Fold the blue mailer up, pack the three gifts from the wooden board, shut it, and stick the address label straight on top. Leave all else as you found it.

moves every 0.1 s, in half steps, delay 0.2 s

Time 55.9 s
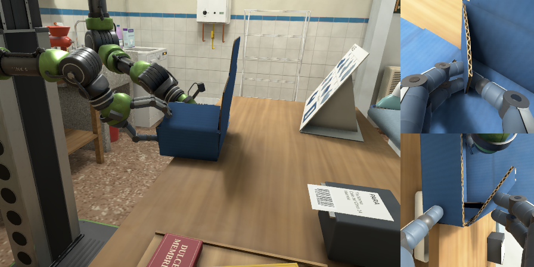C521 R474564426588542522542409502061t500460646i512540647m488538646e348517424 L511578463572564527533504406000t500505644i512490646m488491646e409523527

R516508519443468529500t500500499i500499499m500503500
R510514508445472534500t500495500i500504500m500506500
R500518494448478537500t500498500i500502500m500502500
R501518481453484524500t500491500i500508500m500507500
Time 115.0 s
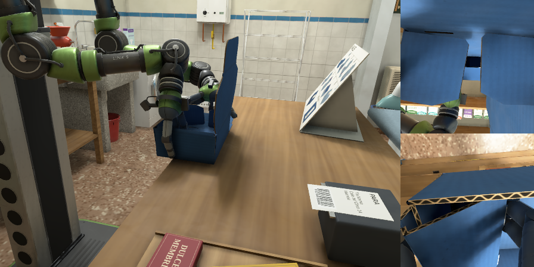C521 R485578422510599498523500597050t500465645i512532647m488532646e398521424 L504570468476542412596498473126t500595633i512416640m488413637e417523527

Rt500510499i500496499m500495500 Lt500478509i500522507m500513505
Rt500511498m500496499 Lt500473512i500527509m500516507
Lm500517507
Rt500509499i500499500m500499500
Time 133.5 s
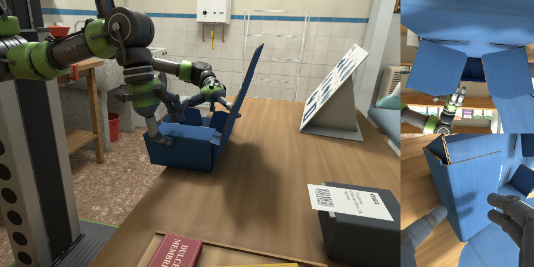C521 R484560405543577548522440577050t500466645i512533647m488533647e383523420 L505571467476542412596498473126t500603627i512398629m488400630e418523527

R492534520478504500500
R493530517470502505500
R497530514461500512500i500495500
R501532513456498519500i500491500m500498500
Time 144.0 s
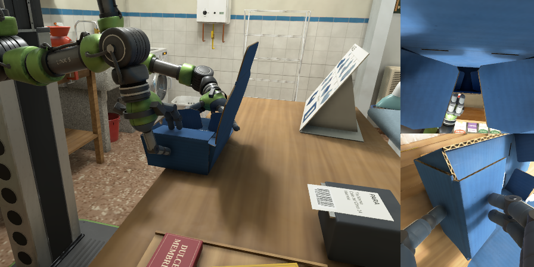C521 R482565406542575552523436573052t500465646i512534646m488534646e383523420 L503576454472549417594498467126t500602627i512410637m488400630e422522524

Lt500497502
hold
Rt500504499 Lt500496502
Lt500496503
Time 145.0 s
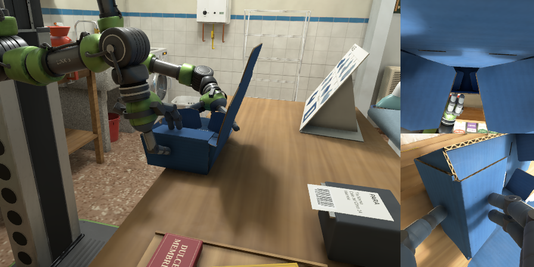C521 R482565406542575552523436573051t500466645i512534647m488534646e383523420 L503576454472549417594498467126t500601628i512407634m488399629e422522524

Lt500499501
hold
Lt500497502
hold
Rt500504500
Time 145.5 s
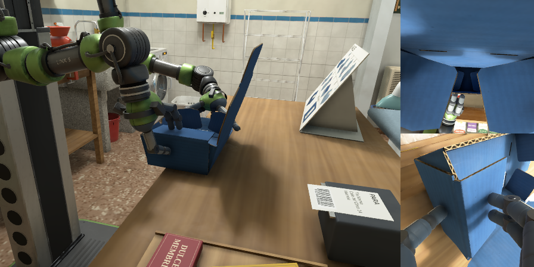C521 R482565406542574552523436573051t500466645i512533647m488534646e383523420 L503576454472549417594498467126t500603627i512407634m488399629e422522524

Lt500497502
Lt500497502
Lt500498502m500499500
hold
Ri500499499
hold
Lm500502502
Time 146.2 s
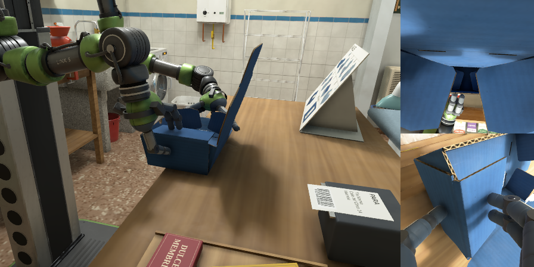C521 R482565406542575552523436573051t500466646i512533647m488534646e383523420 L503576454472549417594498467126t500602628i512407634m488397628e422522524

hold
hold
Ri500499500 Lm500503502
Rt500505499
hold
Lt500497503
hold
hold
Lt500496503m500502501
Ri500499501
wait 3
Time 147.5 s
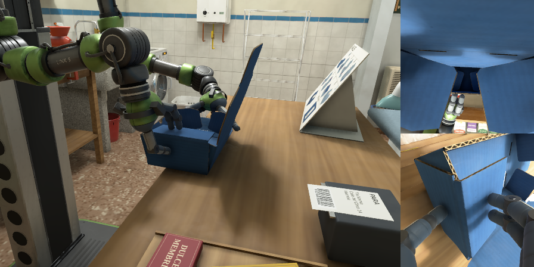C521 R482565406542575552523436573050t500466645i512533647m488534646e383523420 L503576454472549417594498467126t500602628i512407634m488399630e422522524

Rt500504500i500499500
hold
hold
Lt500496504m500500501
hold
Rt500504499i500499499 Lm500501501
hold
hold
Lt500496503m500502501
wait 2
R499496497
R497494492t500504500 Lt500499500i500505504
Lt500501499
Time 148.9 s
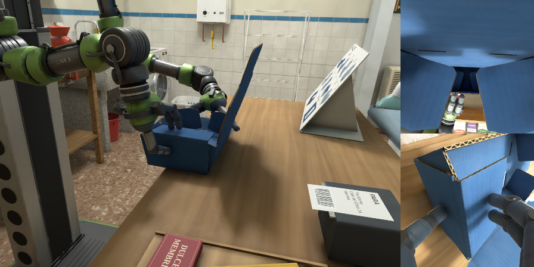C521 R482565406542575552523436573050t500466645i512533646m488534646e383523420 L503576454472549417594498467126t500601628i512407634m488399630e422522524

Lt500502498m500499500
R498498499t500502500 Lt500496503i500504502m500503502
Ri500500501 Lt500494505m500504503
hold
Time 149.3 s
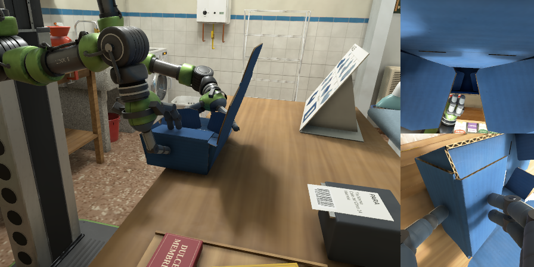C521 R482564405542574552523436573049t500467645i512533646m488534646e383523420 L503576454472549417594498466126t500602628i512409636m488399630e422522524

Rt500501500
hold
Li500503502
hold
hold
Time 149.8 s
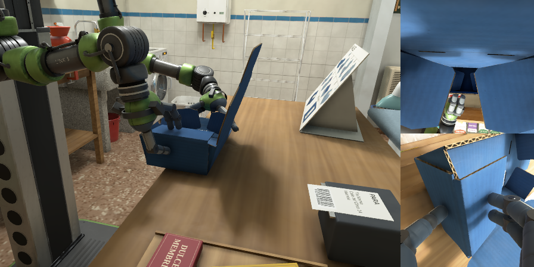C521 R482564405542574552523436573050t500466646i512533647m488534646e383523420 L503576454472549417594498466126t500599630i512410636m488400631e422522524

Rt500501499 Lt500498501i500502501m500501501
Lt500501500i500500499m500499500
Lt500502499i500498499m500498499
Li500497498
Ri500500499 Li500496498
hold
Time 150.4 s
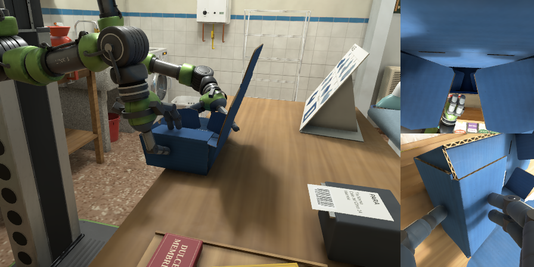C521 R482564405542574552523436573051t500466645i512533647m488534646e383523420 L503576454471549417594498466126t500602628i512409635m488399630e422522524

hold
Rt500502500 Lt500499500
R498484495494500500500 L498496506498502499500
R498458484480500501500t500502501 L498492514498504499500
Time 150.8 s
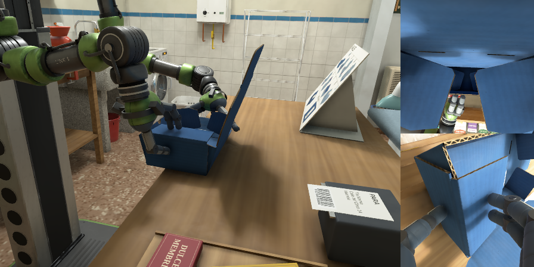C521 R482564405542574552523436573051t500466645i512533646m488534646e383523420 L503576454472549417594498466126t500602628i512406634m488398629e422522524

R503440488464500505500t500501501 L504486521496508500500m500500499
R512434507451500510500 L515480521493512501500
R522446535464522509500 L523478514490516503500
R528466559496560500500 L527480502492516503500m500499500
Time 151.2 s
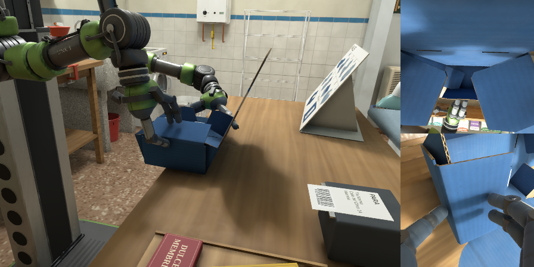C521 R482558403540582541524447582050t500466646i512533646m488534646e383523419 L503574456469547417593498464126t500600629i512406634m488398629e423522524

R530486570530590491500t500500499 L523486496495514502500m500498499
R525498571552604483500 L511490494
R521502565564608485500t500499500 Lt500501499
R519502560572606493500 Lt500502499
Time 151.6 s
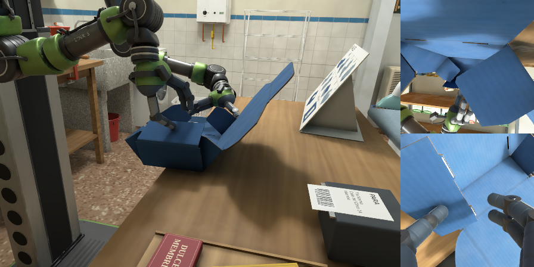C521 R488552412552582524552448568049t500467645i512533646m488534646e386523420 L508572457461543419590498456126t500600629i512406634m488398629e432520523

R520506556576604505500
R524510553577602518500t500498500
R528516553575600533500
R530518553574596547500t500499500
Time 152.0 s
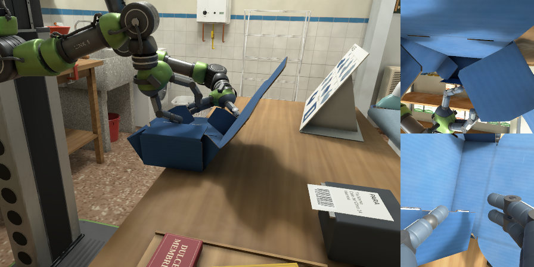C521 R492553423568571516573431498050t500467646i512533646m488534646e384523420 L507571457460543419589498455126t500602628i512406634m488398629e433520523

R531528551567592558500 Lt500499501
R529542546562590564500t500501500
R521568534549574555500 L497498501
R511602520531550534500
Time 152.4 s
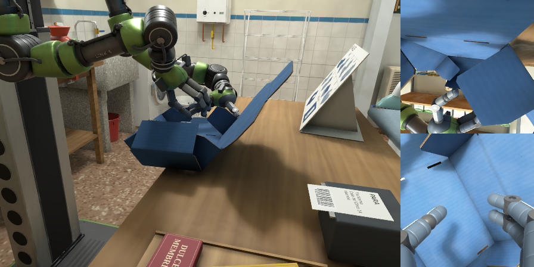C521 R498557432554583512565468432051t500465645i512533646m488534646e393522420 L508571456460543419589498455126t500602628i512406634m488398629e433520523

R501610507514526514500
R498592499
R496562498
R498542499
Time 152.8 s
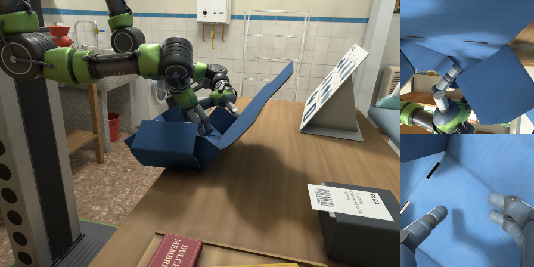C521 R500574436539591514546494411050t500466645i512533646m488534646e400521419 L508571457460543419589498455126t500601629i512406634m488398629e433520523

R498528499m500499501
Lt500500499
R496522498500500500500 Lt500500498
Rt500499501m500497501 Lt500501498
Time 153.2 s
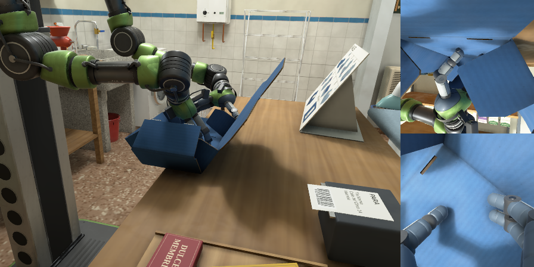C521 R500579436540590514545494411050t500467645i512533646m488535646e400521419 L507571457460542419589498455126t500600630i512406634m488398629e433520523

Rt500498501
Rm500496501 Lt500504496
Lt500505496
Rm500496502
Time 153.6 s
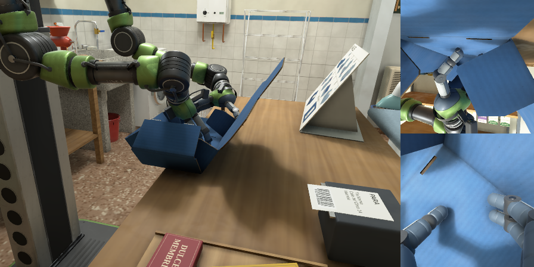C521 R500579436541590514545494411050t500467645i512533646m488535646e399521419 L507571457460542419589498455126t500598630i512406634m488398629e434520523

Lt500506495
Rm500496502 Lt500505496
Rm500496502 Lt500504497m500501500
Rt500499502 L506496511t500495503i500501500m500506503
Rm500496502 L517494528t500495503m500505503
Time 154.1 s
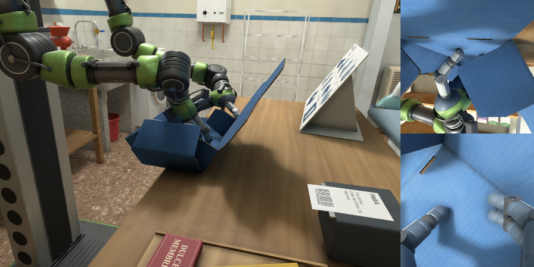C521 R500579436541590514545493411051t500466645i512533646m488534646e399521419 L507571457460542419589498455126t500601628i512406634m488398629e434520523

R497520501 L522498541t500495503m500506503
R498514499 L519506542502502496500t500499501i500502501m500502501
R501512507m500495501 L516512541504502495500t500495503i500504503m500505503
R507510516t500498500 L515514538505502493500t500498501i500499500m500501501
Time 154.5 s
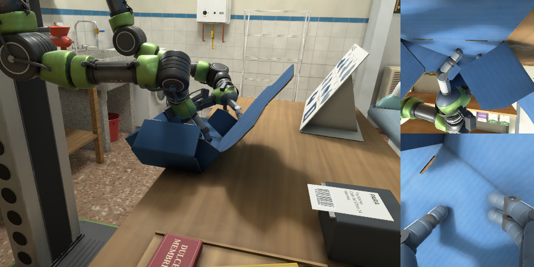C521 R500579436541590514545493411050t500466646i512533646m488534647e399521419 L510571461460543419589497455126t500596632i512407634m488405633e435519524

R511512522500498500500m500495500 L511510532504502495500i500499499
R508512518 L507506520503502497500
Rt500498500
Rt500498500
